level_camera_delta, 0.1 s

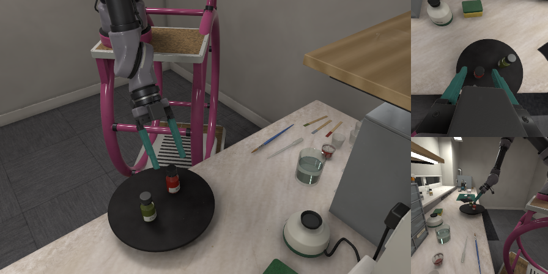R -90 515 559, 32 82 -48, -84 0 -55, 60. Camera 656, 0 63 78, 100 0 0

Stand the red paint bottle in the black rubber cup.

R502529496500500500500
